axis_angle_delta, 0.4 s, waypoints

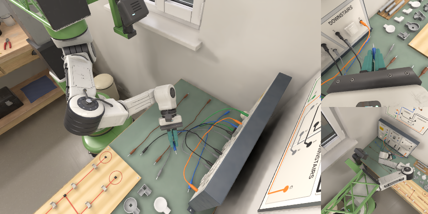R 845 20 1014, 60 -47 -64, -62 -79 -1, 10. Base. Camera 994 -226 1691, -39 43 -81, 76 65 -2

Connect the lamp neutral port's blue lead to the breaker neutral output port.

position: 1.5 6.8 9.4; rotation: -0.02 0.00 1.00 22.3; gripper: 0.0
base: 0.0 0.0 0.0
